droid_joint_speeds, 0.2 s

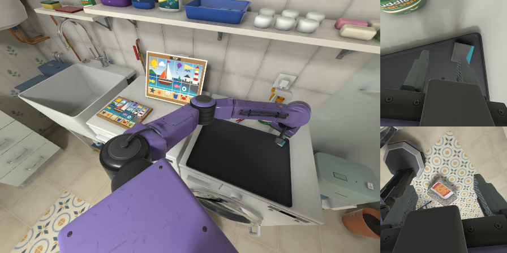R joints 151 -6 -92 82 77 -130 -38, 258 -562 463, 0 0 -100, 0 -100 0, 94. L joints 78 15 99 64 -91 -94 81, 671 71 61, 34 3 -94, 7 -100 0, 47. Torso joints 750. Base. Head 50 52. Camera 99 57 608, 39 47 -79, 77 -64 0

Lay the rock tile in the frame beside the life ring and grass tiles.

[0.00, -0.01, 0.00, 0.01, 0.00, 0.00, 0.00, 0.00, 0.01, -0.44, 0.00, -0.63, -0.07, 0.16, -0.22, 0.49, 0.001, 0.000, 0.000, 0.00, 0.00, 0.00]
